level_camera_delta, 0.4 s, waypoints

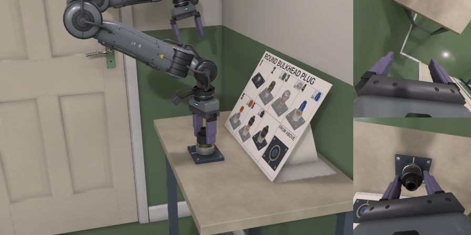R 64 518 1158, 0 100 -1, -49 1 87, 59. L 40 307 1696, 21 98 -8, -88 15 -44, 94. Base. Camera 584, -2 37 93, 100 4 0

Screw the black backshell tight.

R500500500500395500500 L500500500 B500500500
